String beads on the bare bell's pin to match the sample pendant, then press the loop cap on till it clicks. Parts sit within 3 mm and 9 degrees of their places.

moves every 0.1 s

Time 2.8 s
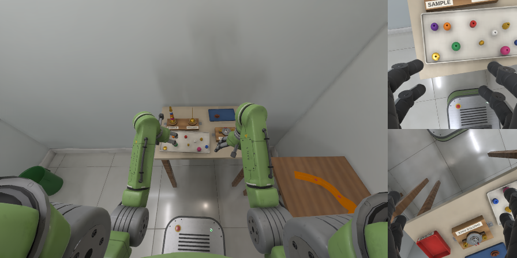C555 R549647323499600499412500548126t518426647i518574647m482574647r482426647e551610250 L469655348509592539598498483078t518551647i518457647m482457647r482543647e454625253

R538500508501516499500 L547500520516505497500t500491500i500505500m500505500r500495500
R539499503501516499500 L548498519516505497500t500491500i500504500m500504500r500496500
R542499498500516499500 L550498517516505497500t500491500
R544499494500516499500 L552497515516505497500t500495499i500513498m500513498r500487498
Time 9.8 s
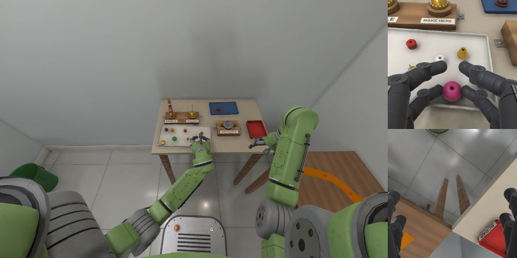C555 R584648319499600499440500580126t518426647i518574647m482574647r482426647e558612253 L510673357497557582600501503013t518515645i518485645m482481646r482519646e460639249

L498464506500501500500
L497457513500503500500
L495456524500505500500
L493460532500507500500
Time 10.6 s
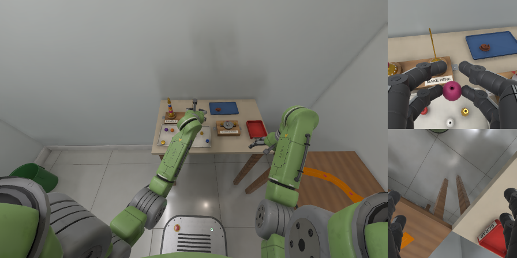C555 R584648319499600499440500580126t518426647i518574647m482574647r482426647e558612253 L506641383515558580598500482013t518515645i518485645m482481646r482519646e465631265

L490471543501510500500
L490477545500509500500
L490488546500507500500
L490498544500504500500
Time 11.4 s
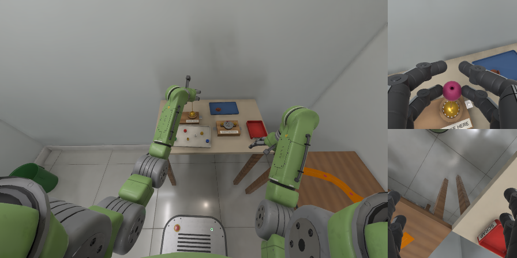C555 R584648319500600499440500580126t518426647i518574647m482574647r482426647e558612252 L500635412525557578595500469013t518515645i518485645m482481646r482519646e466619290

L500500498
hold
hold
hold
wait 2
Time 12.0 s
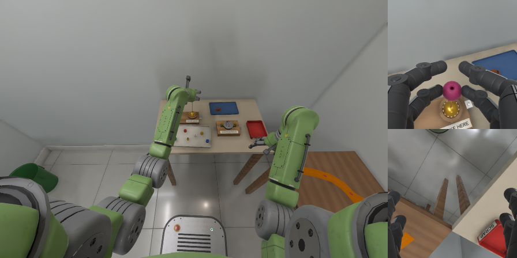C555 R584648319500600499440500580126t518426647i518574647m482574647r482426647e558612252 L500635412525557578595500469013t518515645i518485645m482481646r482519646e466619290

hold
hold
L499501499
L499502499
L499504499
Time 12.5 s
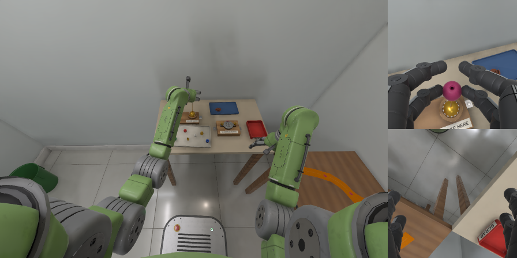C555 R584648319500600499440500580126t518426647i518574647m482574647r482426647e558612252 L500636412525557578595500469013t518515645i518485645m482481646r482519646e466619290

L500506499
L500514499
L499522499
L499531499
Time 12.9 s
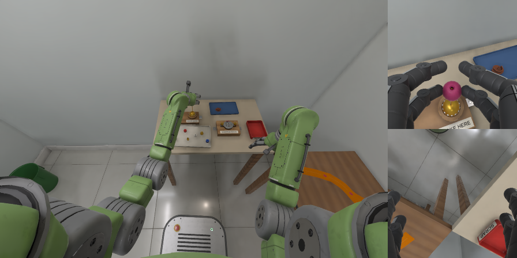C555 R584648319500600499440500580126t518426647i518574647m482574647r482426647e558612252 L500643412525557578595500469013t518515645i518485645m482481646r482519646e465621289

L499537499
L499540498
L499538499
L499531499
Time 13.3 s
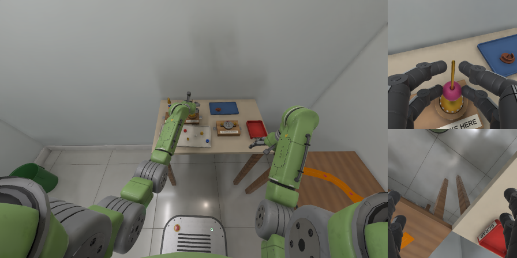C555 R584648319500600499440500580126t518426647i518574647m482574647r482426647e558612252 L500660412525558578595500469013t518515645i518485645m482481646r482519646e465625288

L499522499
L500510499
hold
hold
hold
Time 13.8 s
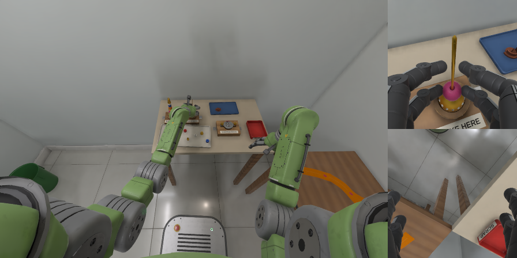C555 R584648319500600499440500580126t518426647i518574647m482574647r482426647e558612252 L500665412525557578595500469013t518515645i518485645m482481646r482519646e465625288

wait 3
Lm500504499r500496499
Lt500503501i500496501m500501500r500499500
Lt500508501i500491501m500496500r500504500
Lt500511501i500488501m500493500r500507500
Lt500509501i500491501m500492500r500507500
Lm500495500
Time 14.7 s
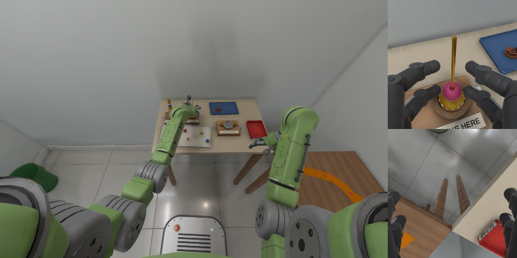C555 R584648319500600499440500580126t518426647i518574647m482574647r482426647e558612252 L500665412525557578595500469033t518525646i518475646m482475646r482525646e465625288

Lt500502500
hold
Li500499500
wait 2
L496499490t500497500i500503500m500503500r500497500
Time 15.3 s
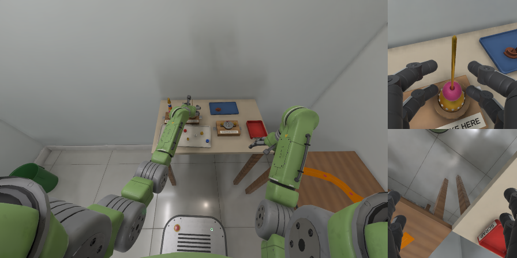C555 R584648319500600499440500580126t518426647i518574647m482574647r482426647e558612252 L500664411525557578595500469037t518527646i518473646m482473646r482527646e465625288

L493498479t500496500i500504500m500504500r500496500
L488496468t500499500i500502500m500502500r500498500
L483495462t500495498i500507498m500507498r500493498
L475497460499501501500t500499500i500501500m500501500r500499500
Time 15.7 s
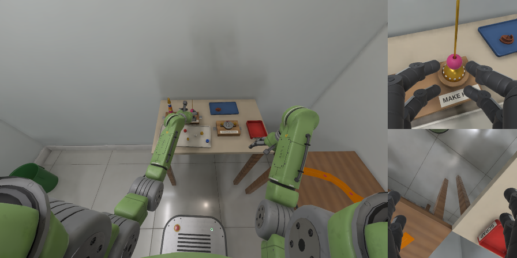C555 R584648319499600499440500580126t518426647i518574647m482574647r482426647e558612252 L494663397525558578595500469028t518522646i518478646m482478646r482522646e461631276

L469498462496502502500t500496499i500505499m500505499r500495499
L465498464493504502500t500501501i500499501m500498501r500501501e487507474
L463498466491505503500t500499500i500503500m500503500r500497500e488505480
L462499466490506505500t500502501i500498501m500498501r500502501
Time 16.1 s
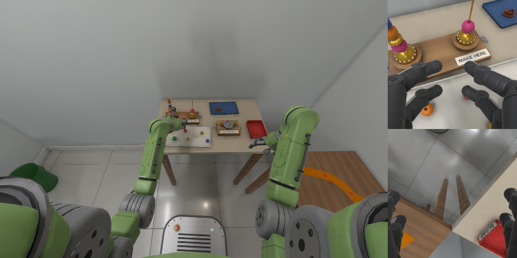C555 R584647319499600499440500580126t518426647i518574647m482574647r482426647e558612253 L479663382527566570593501463026t518521646i518480646m482479646r482521646e456634263

L462499466489506505500
L462499465489506505500
L464499466490506504500
L467504470491505504500
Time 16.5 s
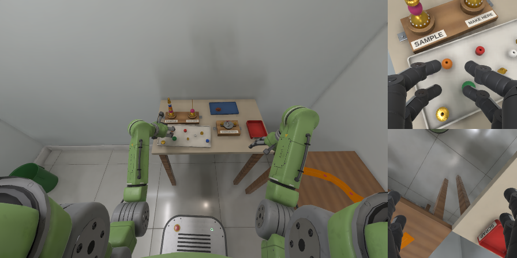C555 R584647319499600499440500580126t518426647i518574647m482574647r482426647e558612253 L464663367528577557589501455029t518523647i518478647m482478647r482522646e452633257

L472510476493503503500
L483514485
L493516493498501501500
L498510498
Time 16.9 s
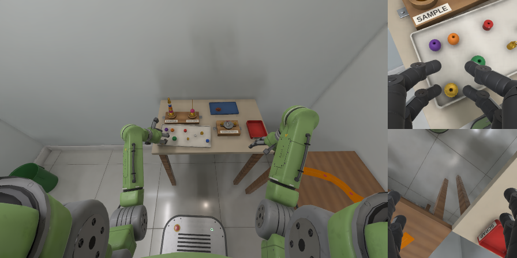C555 R585647319500600499440500580126t518426647i518574647m482574647r482426647e558612253 L458669361527581552588500453029t518523647i518478647m482478647r482522646e452634254

hold
hold
hold
L500509500
L500518500
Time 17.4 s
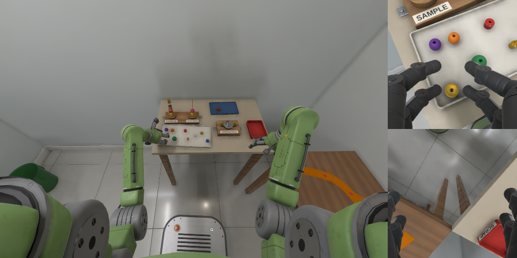C555 R584647319500600499440500580126t518426647i518574647m482574647r482426647e558612253 L458671362527581552588501453029t518523647i518478647m482478647r482522646e452634254

L499520500
L499515500
L500508499
L500502499
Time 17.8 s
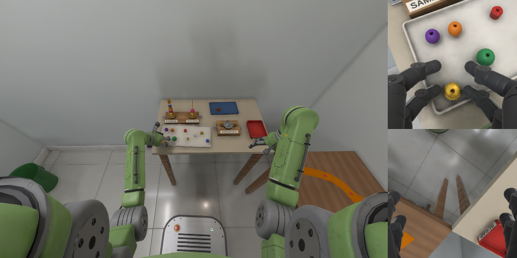C555 R585647319500600499440500580126t518426647i518574647m482574647r482426647e558612253 L458678362527581552588500453029t518523647i518478647m482478647r482522646e452635253

hold
hold
L500500499t500497500i500503500m500503500r500497500
Lt500491500i500508500m500509500r500492500
Lt500493500i500506500m500506500r500494500
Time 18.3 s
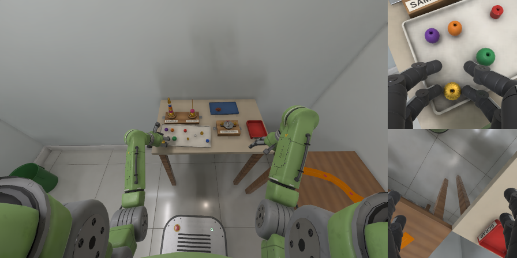C555 R584647319500600499440500580126t518426647i518574647m482574647r482426647e558612253 L458678362527581552588501453023t518520647i518480647m482480647r482520647e452635253

Lt500496498i500506498m500506498r500494498
L500500499t500499499i500504498m500505498r500495498
hold
Lr500496499
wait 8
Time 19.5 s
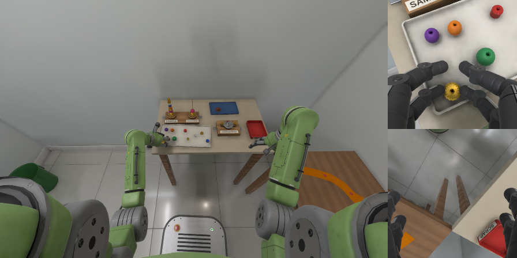C555 R584647319500600499440500580126t518426647i518574647m482574647r482426647e558612253 L458678362527581552588501453012t518515646i518487645m482483646r482518646e452635253

L502499505
L505499510
L506499513
L505499513
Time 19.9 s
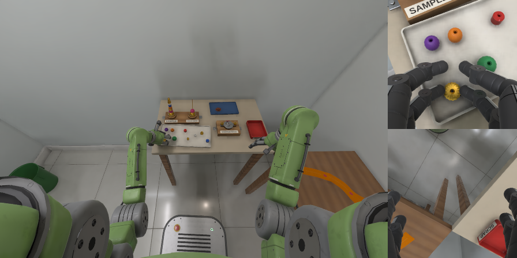C555 R584647319500600499440500580126t518426647i518574647m482574647r482426647e558612253 L459678366527581552588501453012t518515646i518487645m482483646r482518646e452635257

L505499512
L505499510
L503499505
hold
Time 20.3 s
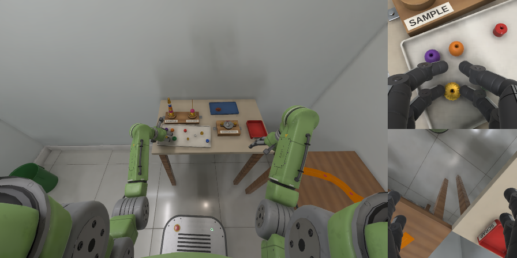C555 R584647319500600499440500580126t518426647i518574647m482574647r482426647e558612252 L461678370527581552588500453012t518515646i518487645m482483646r482518646e451634261

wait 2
Lt500502500i500498501m500502499r500498499
Lt500505501i500494502m500498500r500502500
Lt500508501i500490502m500494500r500505500
Lm500494500r500505500
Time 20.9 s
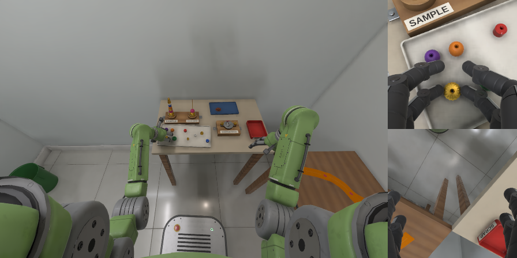C555 R584647319500600499440500580126t518426647i518574647m482574647r482426647e558612253 L461678370527581552588501453024t518521647i518481647m482480646r482520646e452634261

hold
hold
hold
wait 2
L500491499
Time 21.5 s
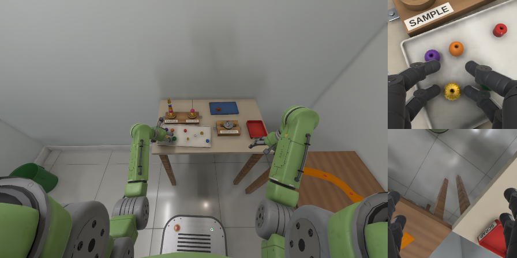C555 R584647319500600499440500580126t518426647i518574647m482574647r482426647e558612253 L461678370527581552588501453030t518523647i518477647m482476646r482523646e452634261

L499484499501501499500
L499486499502505497500
L499492498504510495500
L498494498506514493500
